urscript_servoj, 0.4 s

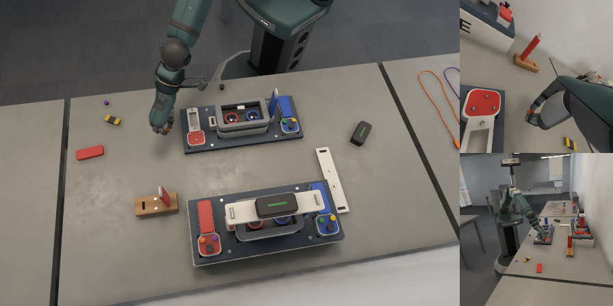R joints -20 40 88 13 -2, 685 243 66, 4 0 -100, 93 36 4, 3, tips 15 31 124, 16 55 126, 7 44 67. Torso joints 487. Base. Camera 806 658 826, -27 -28 -92, -77 64 3
servoj([-0.3497, 0.6935, 1.5368, 0.2252, -0.0274])
rq_move(246)
set_thumb([0.015, 0.031, 0.124])
set_index([0.016, 0.055, 0.126])
set_middle([0.007, 0.044, 0.067])
set_torso([0.487])
set_base([0.000, 0.000, 0.0000])

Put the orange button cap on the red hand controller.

servoj([-0.4444, 0.6324, 1.6448, 0.1856, -0.0202])
rq_move(255)
set_thumb([0.016, 0.039, 0.122])
set_index([0.018, 0.046, 0.123])
set_middle([0.007, 0.044, 0.064])
set_base([0.000, 0.000, -0.0002])
